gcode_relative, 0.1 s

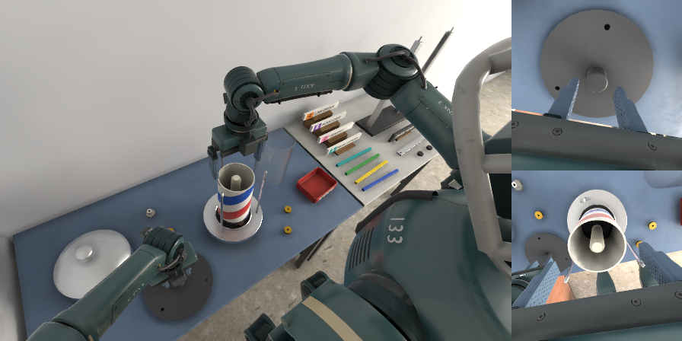R 446 86 300, 1 0 -100, -1 -100 0, 110. L 359 310 65, 1 1 -100, 0 -100 -1, 48. Base. Camera 122 315 766, 47 -43 -77, -56 -82 11

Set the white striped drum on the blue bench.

T1 G91 G1 X-0.2 Y-0.5 Z-11.4
